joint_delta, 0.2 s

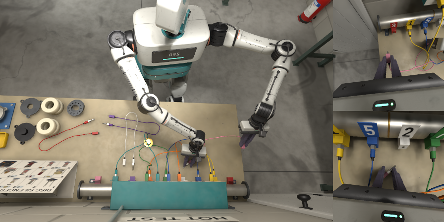R joints 77 -14 -107 40 65 -66 84, 619 48 19, 42 -12 -90, -30 -95 -1, 27. L joints 110 61 -117 99 85 -57 31, 572 333 181, 42 -7 -90, -16 -99 0, 15. Torso joints 357. Base. Camera 657 -198 1214, -30 14 -94, 17 98 9

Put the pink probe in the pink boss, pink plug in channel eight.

R500500500507498497507503 L500500500500500500500485 B500500500
